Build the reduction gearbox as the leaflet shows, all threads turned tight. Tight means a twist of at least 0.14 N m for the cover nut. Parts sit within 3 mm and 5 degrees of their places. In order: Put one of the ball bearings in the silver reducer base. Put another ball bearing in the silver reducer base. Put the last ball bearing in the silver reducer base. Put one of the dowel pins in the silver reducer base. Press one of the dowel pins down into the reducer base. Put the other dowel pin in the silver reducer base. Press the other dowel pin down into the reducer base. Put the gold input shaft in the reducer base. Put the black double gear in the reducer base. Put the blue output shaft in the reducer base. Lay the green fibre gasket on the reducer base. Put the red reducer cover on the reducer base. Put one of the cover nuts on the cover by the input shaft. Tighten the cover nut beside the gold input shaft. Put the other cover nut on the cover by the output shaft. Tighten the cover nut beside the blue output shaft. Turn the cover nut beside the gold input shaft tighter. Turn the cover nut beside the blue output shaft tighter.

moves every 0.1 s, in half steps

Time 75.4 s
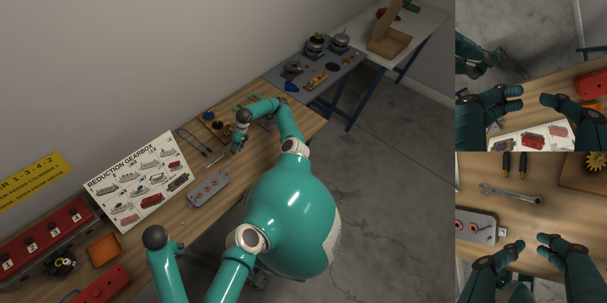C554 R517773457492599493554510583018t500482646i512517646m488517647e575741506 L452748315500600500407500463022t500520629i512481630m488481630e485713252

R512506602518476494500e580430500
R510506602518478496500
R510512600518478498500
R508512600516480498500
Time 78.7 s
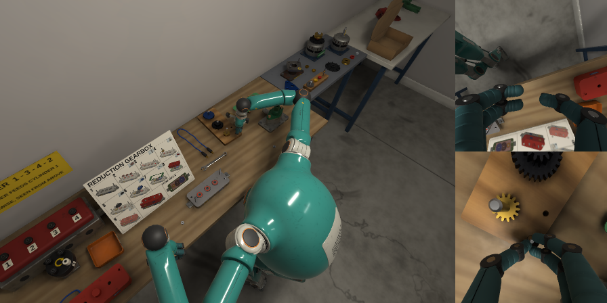C554 R522790502497599514528488595000t500493645i512510647m488504645e598728504 L451748315500600500407500463022t500520629i512481630m488481630e485713252

hold
hold
R500492500
R500484500
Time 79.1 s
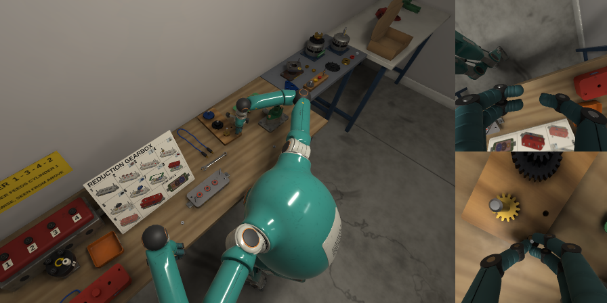C554 R522790502497599514528488595000t500492645i512510647m488504645e598728504 L451748315500600500407500463022t500520629i512481630m488481630e485713252

R500480500
R500480500
R500476500
R500474500
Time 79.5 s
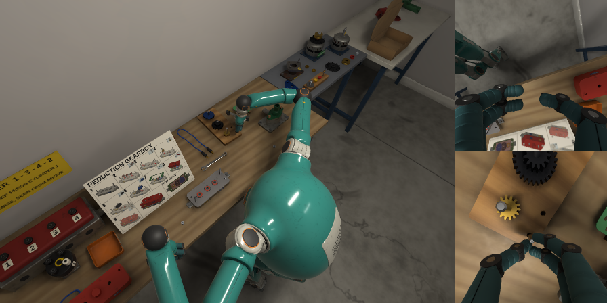C554 R522785502497599514528488595000t500492645i512510647m488504645e598726504 L451748315500600500407500463022t500520629i512481630m488481630e485713252

R500482500
hold
hold
hold
